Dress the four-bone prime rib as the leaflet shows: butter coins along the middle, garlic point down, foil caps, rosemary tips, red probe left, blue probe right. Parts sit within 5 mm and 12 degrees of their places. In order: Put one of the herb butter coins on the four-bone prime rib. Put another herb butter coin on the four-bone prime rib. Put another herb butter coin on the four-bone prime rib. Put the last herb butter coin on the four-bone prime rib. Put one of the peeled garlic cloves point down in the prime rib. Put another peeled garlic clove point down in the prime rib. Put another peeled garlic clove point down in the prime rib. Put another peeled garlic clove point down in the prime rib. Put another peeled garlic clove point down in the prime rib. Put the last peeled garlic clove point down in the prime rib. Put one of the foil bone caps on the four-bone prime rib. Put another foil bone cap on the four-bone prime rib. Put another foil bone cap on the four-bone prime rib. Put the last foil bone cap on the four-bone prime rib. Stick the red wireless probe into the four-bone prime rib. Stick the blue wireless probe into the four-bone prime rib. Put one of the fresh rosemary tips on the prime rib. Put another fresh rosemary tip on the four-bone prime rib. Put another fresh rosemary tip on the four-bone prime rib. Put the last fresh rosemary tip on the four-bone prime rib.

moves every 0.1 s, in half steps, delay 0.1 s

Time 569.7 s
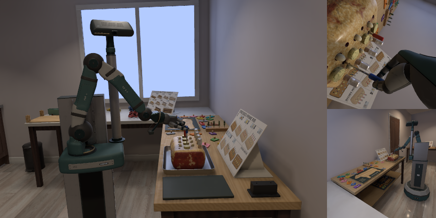C511 R528586557584537459544500590003t515533625i516557626m507545563e417496539

R500502500
hold
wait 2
R498510499
R497522501
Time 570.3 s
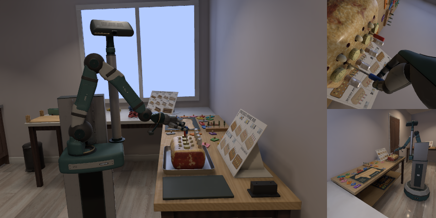C511 R528586557584537459544500590003t515533625i516557626m507545563e418496539

R497532501
R497538501
R497540498
R497536498
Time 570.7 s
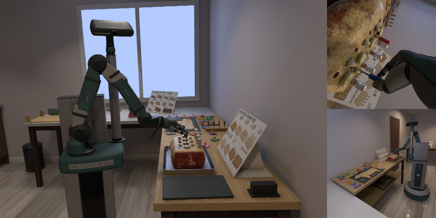C511 R528594557584537460544500590003t515533625i516557626m507545563e425498541

R497526501
R497516501t501506498i501494498
Rt500502499i500498499
Rt500499500i500501500
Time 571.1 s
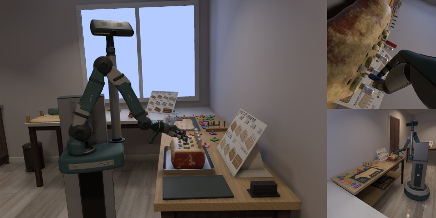C511 R527599557584537460544500590003t515533624i516557626m507545563e428500541

R500500500t500497500i500503500
Rt500495500i499505500
Rt500492500i499510499m500498503
Rt500496500i499508500m500497505
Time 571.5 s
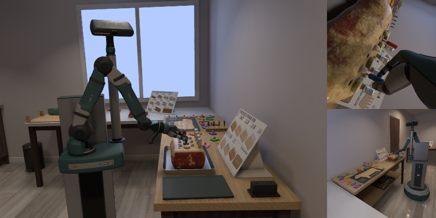C511 R527599557584537460544500590009t515529624i515561626m507545563e428500542

Rt500499500i500504500m499500506
Rm500500504
Rm500500503
Rm500500502
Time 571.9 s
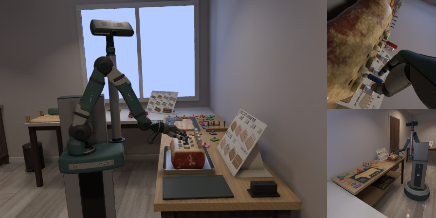C511 R527599557584537460543500590013t515527624i515567626m507543570e428500541

Rm500500502
Rm500500502
R500498500m500500502
R500488500m500500502
R498472499t500497500i500503500m500500502
R498454499503502504500
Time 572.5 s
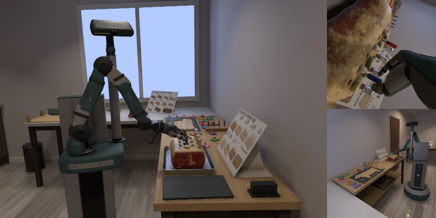C511 R527597557584537460543500590013t515527624i515567626m507543572e425499541

R499436497505504507500m499501502
R496424479513510514500t500499500
R490422456518518521500
R483444427521526523500
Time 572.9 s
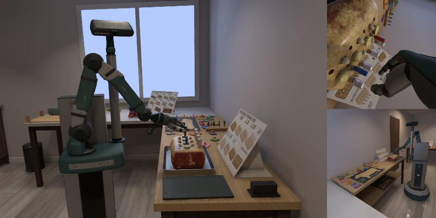C511 R526583554578546458548498587018t515524624i515570626m506544574e409494536

R479472406521532523500
R478490396522536522500
R476494391522538519500
R477496389522540519500
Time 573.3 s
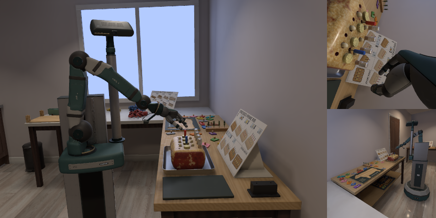C511 R521578535558565451568494573018t515524624i515570626m506544574e399493534

R477498389522540519500
R476500386521542516500
R475502383521542516500
R475504383522544514500
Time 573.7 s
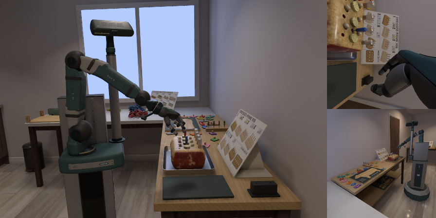C511 R515578513534579449587494548018t515524624i515570626m506544574e398493533

R475506383523544513500
R475508383521544512500
R475510388521544512500
R479508406516536509500
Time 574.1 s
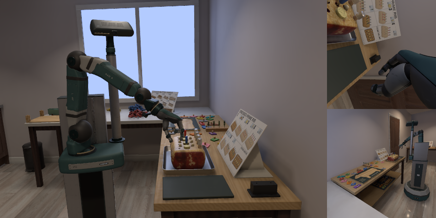C511 R509580490510590457598497517018t515524624i515570626m506544574e403493530

R485506432510524506500
R489504462503512502500
R494502483500504500500
hold
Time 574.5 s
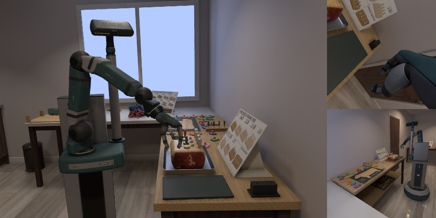C511 R506581479501593463600500502018t515524624i515570626m506544574e405493529

R499500497500500500500
B500500499
B500500489
B500500472
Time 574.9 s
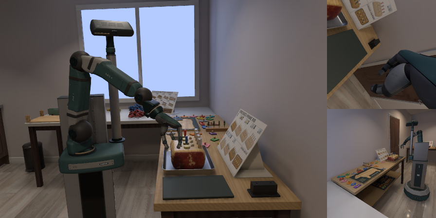C511 R506581477500593462600500501018t515524624i515570626m506544574e405493528

R499500497 B500500455
B500500444
R499500497 B500500441
B500500446
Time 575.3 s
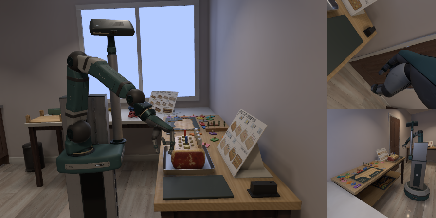C511 R493581460494593463599500485018t515524624i515570626m506544574e402493526

B500500459
B500500477
R501500502 B498500494
B493500501
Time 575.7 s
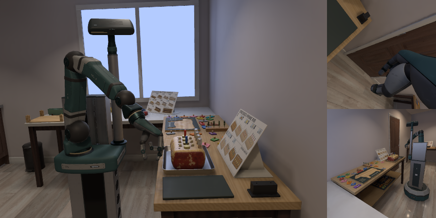C511 R486581453492593464597500477018t515524624i515570626m506544574e400493526

B487500502
R499498502 B480500501
B473500501
B466500501
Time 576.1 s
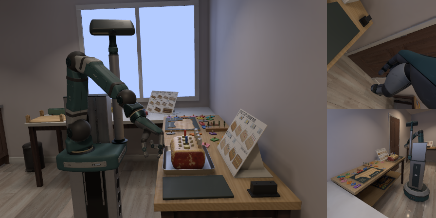C511 R487581461492593464597500478018t515524624i515570626m506544574e401493534

B460500501
B454500501
B449500501
B444500501
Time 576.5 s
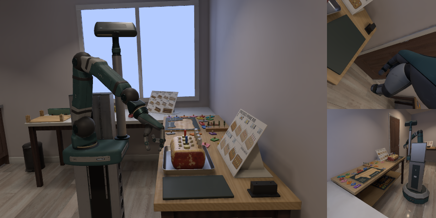C511 R488581481492593463598500478018t515524624i515570626m506544574e401493553

B440500501
B437500501
B433500501
B430500501
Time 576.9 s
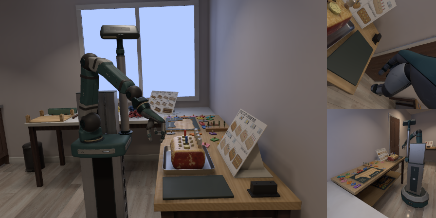C511 R489581508492593463598500478018t515524624i515570626m506544574e403493581

B428500501
B427500501
B427500501
B427500501
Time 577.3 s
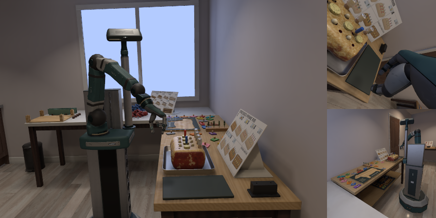C511 R491581540492593463598500478018t515524624i515570626m506544574e404493612

B428500501
B429500502
B431500502
B433500501
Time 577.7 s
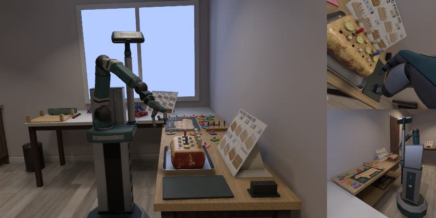C511 R493581571492593463598500479018t515524624i515570626m506544574e405493643

B437500501
B441500501
B445500501
B450500501
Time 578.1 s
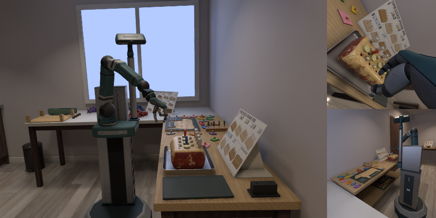C511 R494581597492593463598500479018t515524624i515570626m506544574e406493669

B455500501
B461500500
B468500500
B474500500
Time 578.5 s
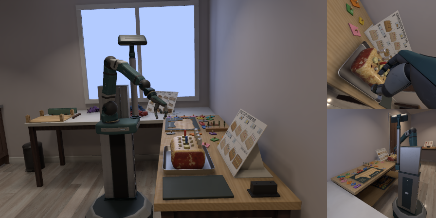C511 R494581615492593463598500479018t515524624i515570626m506544574e407493686

B480500500
B487500500
hold
B499500504
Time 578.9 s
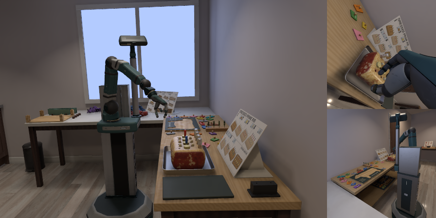C511 R495581621492593463598500479018t515524624i515570626m506544574e407493692

B500500513
B500500525
B500500537
R500500500 B500500547
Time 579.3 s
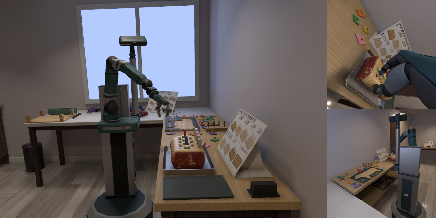C511 R501581628495593463599500486018t515524624i515570626m506544574e409493693

R501500503 B500500556
B500500563
B500500570
B500500575
